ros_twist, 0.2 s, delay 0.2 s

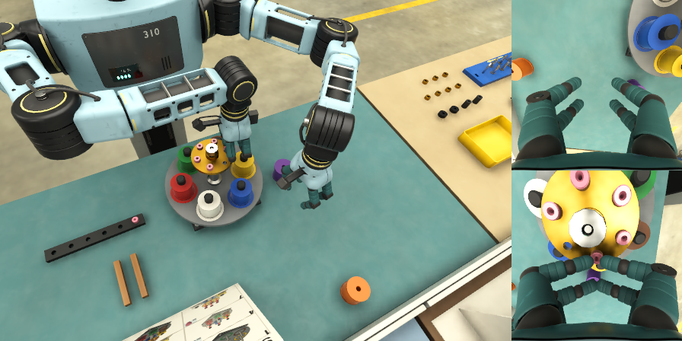R 344 137 166, 0 0 -100, -99 17 0, 6, tips 19 -11 108, 19 11 108, -19 6 109, -19 -6 109. L 522 229 179, 0 -1 -100, -98 -18 1, 40, tips 19 28 131, 19 -29 131, -19 -28 131, -19 28 131. Base. Camera 751 -51 783, -45 29 -84, 44 89 7

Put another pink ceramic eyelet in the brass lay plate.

right_twist: {linear: {x: 0.009, y: -0.085, z: 0.107}, angular: {x: 0.00, y: 0.00, z: -0.49}}
right_gripper: {position: 0.021}
right_thumb: {thumb_x: 0.000, thumb_y: -0.021, thumb_z: 0.005}
right_index: {index_x: 0.000, index_y: 0.024, index_z: 0.005}
right_middle: {middle_x: 0.000, middle_y: 0.052, middle_z: 0.002}
right_ring: {ring_x: 0.000, ring_y: -0.052, ring_z: 0.002}
left_twist: {linear: {x: 0.000, y: 0.000, z: 0.000}, angular: {x: 0.00, y: 0.00, z: 0.00}}
left_gripper: {position: 0.040}
left_thumb: {thumb_x: 0.000, thumb_y: 0.000, thumb_z: 0.000}
left_index: {index_x: 0.000, index_y: 0.000, index_z: 0.000}
left_middle: {middle_x: 0.000, middle_y: 0.000, middle_z: 0.000}
left_ring: {ring_x: 0.000, ring_y: 0.000, ring_z: 0.000}
cmd_vel: {linear: {x: 0.000, y: 0.000}, angular: {z: 0.00}}
